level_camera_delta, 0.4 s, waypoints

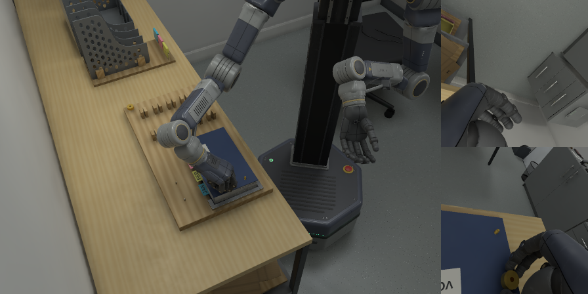R -36 1001 729, -1 100 0, 97 1 -23, 22, tips 15 28 124, 24 66 125, 6 65 126, -10 40 66, -21 39 60. L 370 863 722, 16 -2 -99, 6 -100 3, 30, tips 15 -24 124, 21 -69 126, 4 -69 125, -13 -70 122, -28 -72 109. Base. Camera 1843, -3 75 66, 100 3 0

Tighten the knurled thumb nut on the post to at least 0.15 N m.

R501500502500570500483t501508498i499495499m500494498r500500498l500500498 L500500501500500500501t500500500i500500500m500500500r500500500l500500500 B500500500
